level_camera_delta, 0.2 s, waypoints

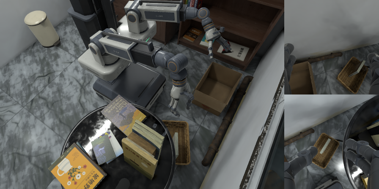R 138 787 375, 14 89 -43, -86 -10 -49, 50, tips 0 -34 145, 12 33 147, -12 33 147. L 403 817 754, 39 57 -72, -81 -16 -56, 126, tips 0 75 145, 12 -74 147, -12 -74 147. Camera 1593, -6 86 51, 100 7 0

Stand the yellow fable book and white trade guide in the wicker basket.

R440420482499479503501t500500500i500501500m500500500 L500500500
